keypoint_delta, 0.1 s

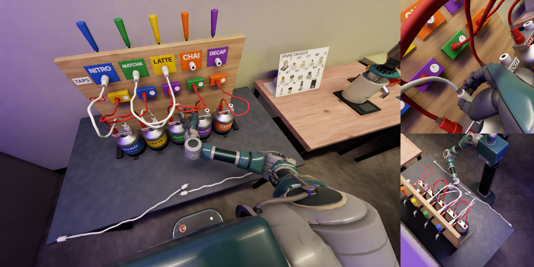R -94 505 462, -69 20 69, 70 -3 71, 12, tips 18 35 123, 23 62 126, 7 62 126, -10 43 56, -22 42 51. Base. Head -16 56. Camera 721, 0 83 56, 100 0 0

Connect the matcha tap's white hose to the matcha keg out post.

R499498501497498496504497503t502499500i499502500m500501500r500500500l500500500 B500500500
